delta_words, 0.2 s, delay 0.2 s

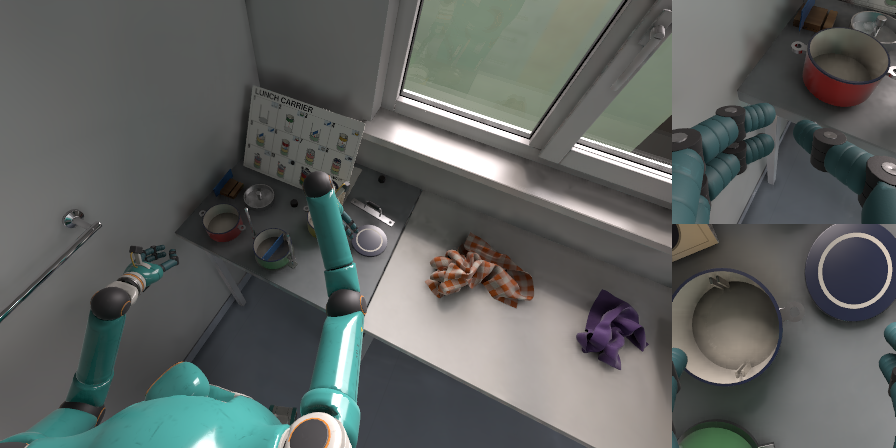R 28 865 563, 21 95 22, 73 -1 -68, 126, tips 0 -75 145, 12 73 146, -12 73 147. L -452 868 440, 8 56 83, 100 -2 -8, 12, tips 0 15 145, 12 -14 146, -12 -14 146. Base. Camera 997, 3 85 53, 100 -4 0

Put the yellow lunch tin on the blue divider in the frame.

R right 0 tipaway 0t500500500i500500500m500500500 L right 0 tipaway 0 open 1t500499500i500500500m500500500 B494490560
